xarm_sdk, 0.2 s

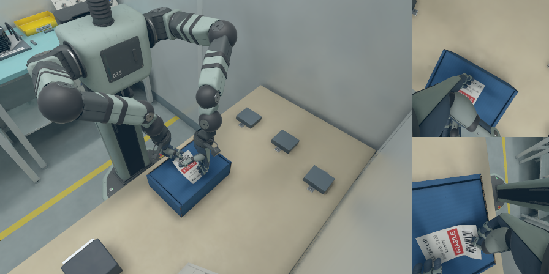R 416 -13 906, 59 48 -65, -68 -13 -72, 0, tips 13 36 103, 17 44 104, 2 44 104, -10 40 101. L 510 -46 952, -10 -82 -57, -8 -56 82, 81, tips 13 31 89, 18 -110 89, 4 -110 91, -11 -111 88. Base. Camera 890 -357 1710, -46 46 -76, 69 72 2
right.set_servo_cartesian([416.2, -12.7, 906.2, -132.1, 14.6, -63.4])
right.set_gripper_position(0)
right.move_thumb(12.7, 36.1, 103.5)
right.move_index(16.8, 43.7, 104.4)
right.move_middle(2.4, 43.9, 104.1)
right.move_ring(-9.8, 39.9, 101.5)
left.set_servo_cartesian([509.8, -46.4, 952.4, 124.6, -0.4, -7.3])
left.set_gripper_position(850)
left.move_thumb(13.1, 31.4, 88.9)
left.move_index(17.9, -110.0, 89.5)
left.move_middle(3.6, -110.4, 90.6)
left.move_ring(-10.9, -111.3, 87.9)
base.move(0.0, 0.0, 0.0)

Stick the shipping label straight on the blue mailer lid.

right.set_servo_cartesian([414.5, -12.2, 902.3, -132.6, 14.9, -63.5])
right.set_gripper_position(6)
right.move_thumb(12.7, 53.2, 96.5)
right.move_index(16.5, 30.6, 97.8)
right.move_middle(4.4, 36.9, 101.1)
right.move_ring(-10.8, 40.8, 101.5)
left.set_servo_cartesian([510.4, -50.1, 940.5, 124.6, -0.5, -7.2])
left.move_thumb(13.1, 31.6, 88.8)
left.move_index(18.0, -110.1, 89.4)
left.move_middle(3.6, -110.8, 90.6)
left.move_ring(-11.4, -111.2, 88.0)
